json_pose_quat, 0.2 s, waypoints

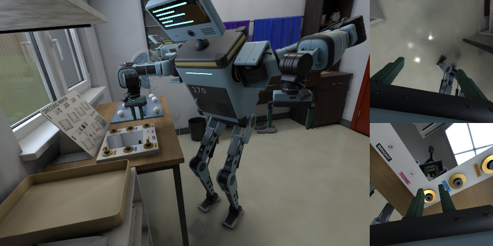R 409 -254 109, 0 0 -100, 62 -78 0, 30. L 237 460 172, -1 0 -100, 41 -91 -1, 110. Base. Camera 927 646 474, -64 -66 -39, -69 72 -9
{"right": {"position": [0.409, -0.254, 0.109], "rotation": [0.000, 0.944, 0.329, 0.001], "gripper": 0.030}, "left": {"position": [0.237, 0.460, 0.172], "rotation": [0.003, -0.978, -0.211, 0.004], "gripper": 0.110}, "base": [0.000, 0.000, 0.000]}

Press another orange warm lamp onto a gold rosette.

{"right": {"position": [0.358, -0.340, 0.110], "rotation": [0.003, 0.955, 0.295, 0.001]}, "left": {"position": [0.238, 0.460, 0.172], "rotation": [0.003, -0.978, -0.207, 0.005]}}
